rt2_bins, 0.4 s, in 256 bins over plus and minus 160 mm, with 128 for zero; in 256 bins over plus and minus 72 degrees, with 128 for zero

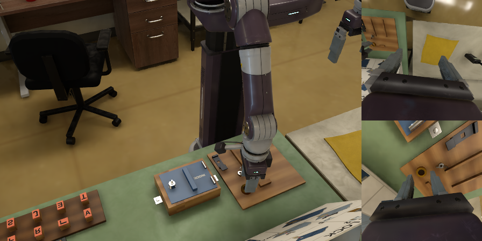R 543 -248 56, -1 1 -100, -96 27 2, 43. L 411 85 324, 0 0 -100, 0 100 0, 94. Base. Camera 1000 -579 818, -69 20 -70, 30 95 -2

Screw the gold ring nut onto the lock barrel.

0 128 127 120 128 128 128 137 128 128 128 128 128 128 0 128 128 128
